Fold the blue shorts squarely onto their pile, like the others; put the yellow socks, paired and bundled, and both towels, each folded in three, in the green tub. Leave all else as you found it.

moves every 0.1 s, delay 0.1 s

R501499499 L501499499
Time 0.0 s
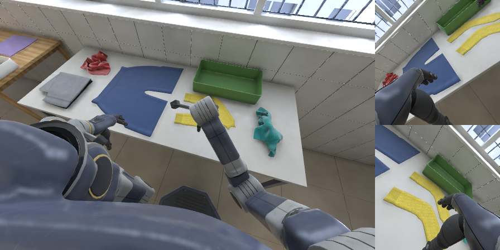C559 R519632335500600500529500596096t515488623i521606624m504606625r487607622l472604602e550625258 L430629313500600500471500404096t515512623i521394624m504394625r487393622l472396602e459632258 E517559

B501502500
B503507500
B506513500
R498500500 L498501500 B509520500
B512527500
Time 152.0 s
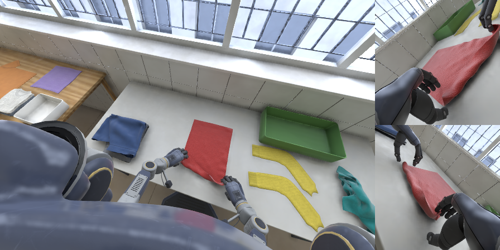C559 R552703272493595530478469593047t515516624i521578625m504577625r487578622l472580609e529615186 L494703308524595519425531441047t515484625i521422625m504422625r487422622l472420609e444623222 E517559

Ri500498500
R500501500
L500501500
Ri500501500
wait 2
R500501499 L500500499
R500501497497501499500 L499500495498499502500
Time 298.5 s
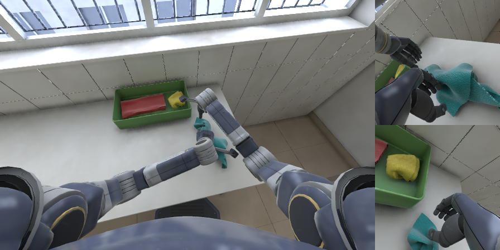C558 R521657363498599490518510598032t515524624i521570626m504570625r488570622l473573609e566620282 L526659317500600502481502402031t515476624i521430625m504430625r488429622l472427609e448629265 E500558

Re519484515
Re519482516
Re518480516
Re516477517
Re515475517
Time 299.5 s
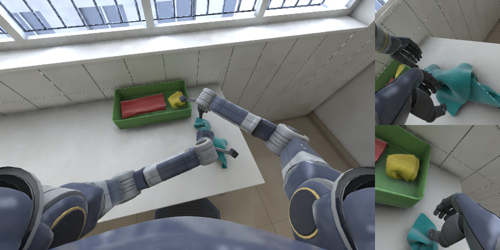C558 R521657363498599490518510598032t515524624i521570626m504570625r488570622l473573609e581603295 L526659317500600502481502402031t515476624i521430625m504430625r488429622l472427609e448629265 E500558

hold
R499504499501501499500 L499502499500498500500
R498508498503502499500 L499506499500497500500
R497513497505503499500 L499510499500495500500
R498518497506504499500 L499513500500494499500
R498520497506504498500 L499515500500494500500
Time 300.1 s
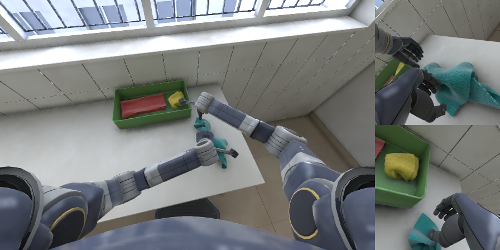C558 R521660363499600494521506598032t515524624i521570626m504570625r488570622l473573609e580606294 L525662317500600502486502401031t515476624i521430625m504430625r488429622l472427609e449629265 E500558

R498519498506504498500 L499517499500494500500
R499519498505503499500e495506496 L500518499500495500500
R500519499 L500517499500497500500
R500515499501500500500 L500514500
R500510499501500500500 L499511499r500503500l501503500
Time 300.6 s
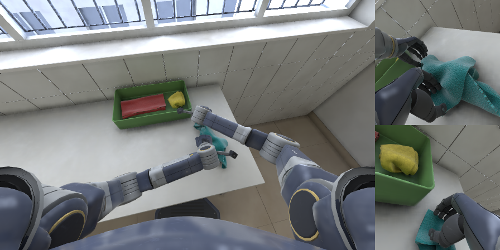C558 R521671363501600503527497596032t515524624i521570626m504570625r488570622l473573609e578610291 L525671317500600502495502400031t515476624i521430625m504430625r488429622l472427609e450630264 E500558

R500505499 L499508498t500495499i500501500m500501500r500505500l501505500
Lt501491499i500503500m500502500
Rt501500501 Lt501491499l500503500
Li500503500r500501500
Ri500501500 Lt500498500m500502500r500502500l500503500
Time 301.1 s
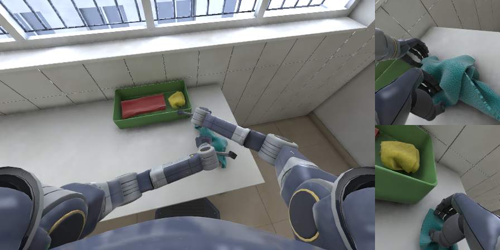C558 R521673364501600503527497596031t514524624i521569625m504570625r488570622l473573609e577611291 L526673318500600503495503400022t516470623i521433625m504432625r488435621l473432609e450630264 E500558

Rt502500501 Lt499501500i500501500r500502500
Lt499502500r500502500l500503500
Lt499503501
L498506497500500500500i500500501m500500501
Rt503499500i500501500 L498506496506500500500t500503501
L498505495510500500500t500502500r500501500e495503489
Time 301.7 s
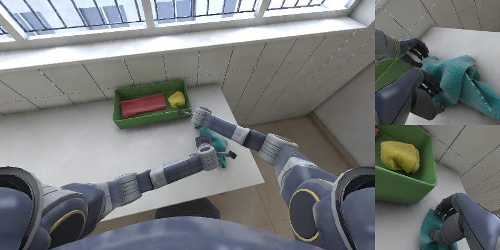C558 R521673364501600503527497596031t514524625i521570625m504570625r488570622l473573609e577611291 L526673318501600504495505400021t515470624i521434625m504433625r488437621l473436609e449630264 E500558

L498505495507500500500t500501500m500501500r500502500l500501500
Lt499502501
hold
L499504499499500501500
Li500501500
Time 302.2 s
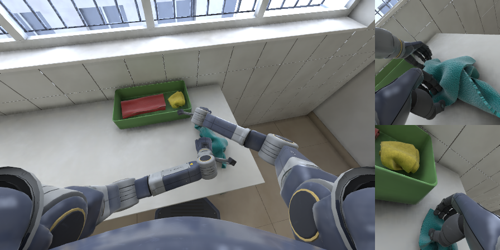C558 R521673364501600503527497596031t514524624i521570625m504570625r488570622l473573609e577611291 L526673318502599515495515401020t516468623i521433626m504434625r488439621l473437609e448631260 E500558

Ri500501500 Lm500501500l500501500
Rt502505500i500496500m500495500r500494500l500495500 Lt499500500i500503499m500502500r500501500
R499504498t501505500 L499505500501500500500t500490497i500508498m500504499
R499504496i500496500m500495500r500494500l500495500 L499505501502500500500t502479492i500514496m500507498
R499504495t500505500i500495500m500495500r500494500l500495500 L499504502502500501500t503474489i499516495m500508497
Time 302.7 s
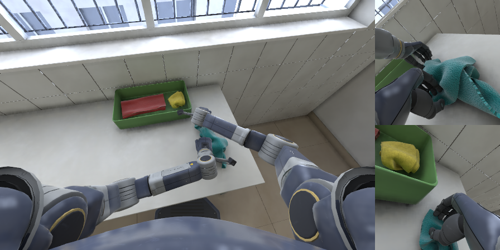C558 R520673363501600503527497596025t514527624i521566625m504566625r488565622l473568609e577611291 L526673318502599516495516401011t516463622i521438624m504436625r488440621l472438609e448631260 E500558

R499504496t501504500m500495500r500494500 L499503502503500501500m500508498r500501500l500501500
R499504496t501504500i500495500m500495500r500494499l500496500 L499502501504500500500t502481492i499512496m500507498r500502500l500502500
R499504495t501504500i500495500m500495500r500494499l500496500 L499502502505500500500t503481491i500513495l500502500
R499504495t501504500i500495500m500495500r500494500l500496500 L499503503506500500500t503480491i500515495m500507498r500502500l500503500
R499504495t501504500i500495500m500495500l500496500 L499503502506500500500
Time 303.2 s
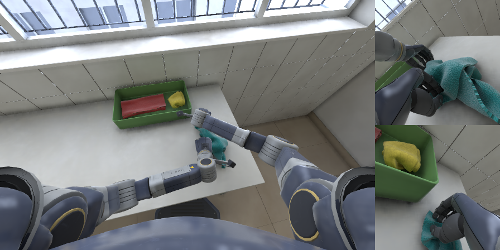C558 R520673362501600504527496596011t514533624i521560625m504558625r487556621l473562609e577611290 L526673319501597524495524403001t516457621i521440624m504440624r488442621l472440609e448631259 E500558

R499503495t501503500i500494500m500495500r500495500l500496500 L499503502504500500500m501507498r500502500
Rt501503501i500494500m500495500r500494500l500496500 L499503502502500500500t502479490i499516494m501508497r500502500l500502500
R500504497t500503500i500493499m500494499l500495500
Rt500505500i500493498m500494499l500495500 Li498517494
Rt500501500i500495499m500494499r500498499l500495500 Lt502478489r500501500l500501500
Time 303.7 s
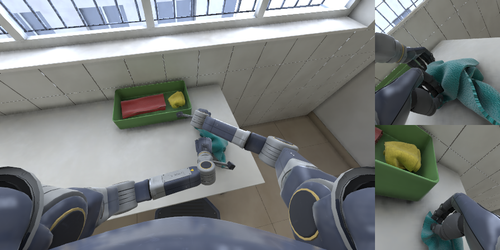C558 R520673361501600504527496596002t515536625i521554626m504553626r487548622l472555609e577612289 L526673320502596530495530405001t517457621i522440625m504442624r488445621l472443609e447631258 E500558

Rt501509497i499493497m500497498l500495500
Rt502522492i498486495m501493496 Lm500508497r500501500l500501500
Rt504533484i498480491m501490494 Li500518493
R500504498t504534484i498479491 Lt503477489r500501500
hold
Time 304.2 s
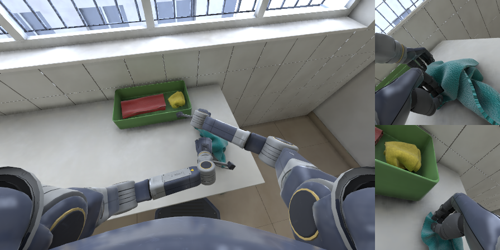C558 R519673360501600504527496596000t514538624i520553626m503552626r487547621l472549609e577612289 L526673321502595530495530405000t516457621i521441625m504443624r488446621l472444609e447631258 E500558

L499503500r500501500l500501500
Lm501508497r500502500
hold
Lt502477488i499519493
R500501498 L499501500
R501496498 L499496499498500500500t502476488m500508496
R501490499500499500500 L499490498497501500500l500501500
R501482500500498500500m502489495e506493505 L499483496497502500500m500508497r500501500
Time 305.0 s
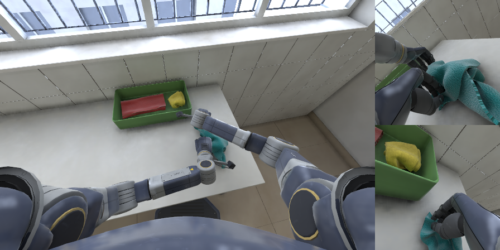C558 R520672360501600503527497596000t515539624i522553626m503552626r487547621l472549609e578612289 L525672320502596528495528404000t517457622i523441626m505444624r488447622l472445609e447631257 E500558

R501478499500497500500 L498479495498502500500m500508497
R501478499500497500500 L497479494498503500500t502476488
R502479500500497500500 L496480494498503501500
R502481500500496500500m502489494 L495481493498503501500r500501500
R503482500500495499500i498479490 L494481492499503500500i497519492l501501500
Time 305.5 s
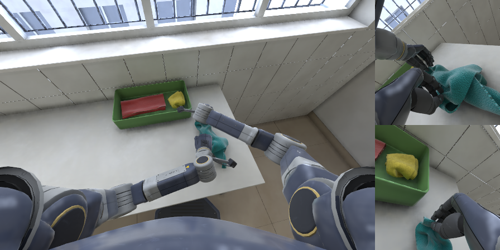C558 R520661360500600504521496598000t515539624i522553626m503552626r487547621l472549609e582609290 L524661317502597524490524403000t517456622i523441626m504445624r488448622l472446609e446632255 E500558

R503481500500495499500e509491504 L493481491499504500500t502475487
R503482500500495500500e509491503 L492482490499504500500
R504483500500496500500e509492502 L491483489499503500500
R503485500500496500500t505532484 L492486489499503500500i496519492
R503489500500497500500 L494490492
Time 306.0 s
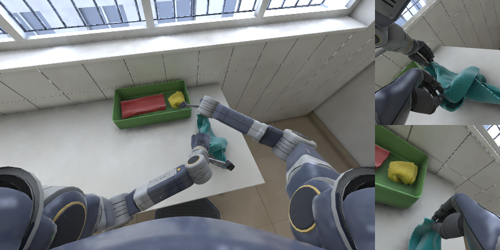C558 R523651360501600504512496599000t514539624i520553626m503552626r487547621l472549609e586605291 L520651312504598521484521404000t517456622i524441626m504445624r488449622l473447609e445633247 E500558

R502494500 L496494495500501500500
hold
hold
R499499499
hold
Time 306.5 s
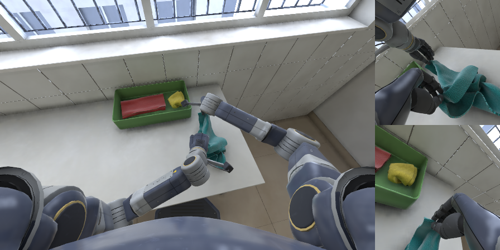C558 R523649361501600504510496599000t514539624i520554626m503552626r487547621l472549609e588604291 L519649311504598521482521404000t516456622i522441626m504445624r488449622l473447609e445633243 E500558

hold
hold
L500500498
hold
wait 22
R500493497501498500500 L497493499500501500500
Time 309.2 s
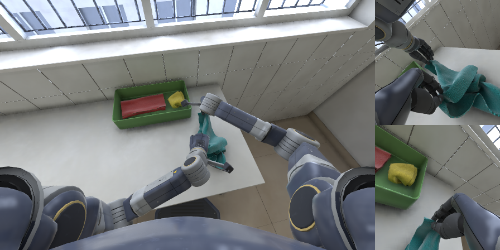C558 R523649361501600504510496599000t514539624i520554626m503552626r487547621l472549609e588604291 L519649310504598521482521404000t516456622i522441626m504445624r488449622l473447609e445633243 E500558

R501486495502497500500 L494486498
R503479493503496500500 L490479496501501500500
R503474492504494500500 L486474495502502500500
R504472491505493500500e514491497 L484473495502503500500
R504473491505494500500 L483474495502502500500
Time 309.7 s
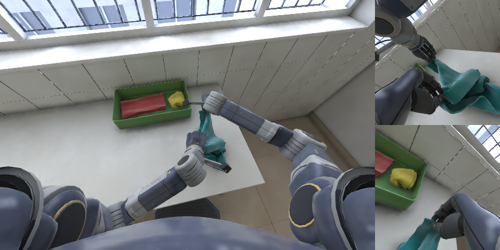C558 R524641358500600508504492600000t514540624i520554626m503552626r487547621l472549609e592602289 L515641309505597522480522405000t516456622i522441626m504445624r488449622l473447609e445633240 E500558

R504475492504494500500 L482475495502502500500
R504476493504493500500 L481476495
R505477493505493500500 L480477495502501500500
R506478492505493501500e515492491 L478479495502501499500
R506479492504493501500 L477480495502501499500m500508497
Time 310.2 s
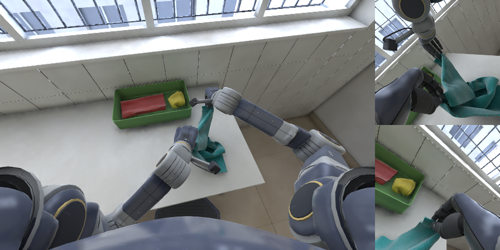C558 R527627355499599517491483598000t515540624i520554626m503552626r487547621l472549609e599599286 L505627307506597525476526406000t516456622i522441626m504445624r488449622l473447609e445632233 E500558

R507480493504494500500 L476480495503501500500
R508481494504494500500 L474481496503501500500
R507482494504493501500 L474482496502501499500i498520492
R506486495504495501500 L479487497501501500500
R505491496503497500500 L486492497i497520492m501508496
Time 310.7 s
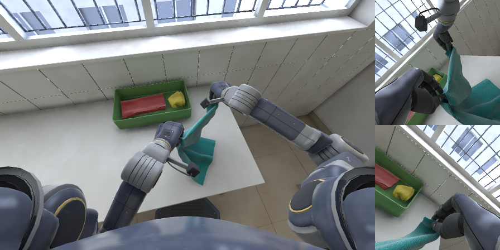C558 R531617352495597524479475595000t515540624i520554626m503551626r487547621l472549609e607595280 L492617306508595529475530408000t516456622i523441626m503445625r488449622l473447609e447630223 E500558

R503496498501498500500 L493496498501500500500r500501500l500501500
hold
R500499500
hold
hold
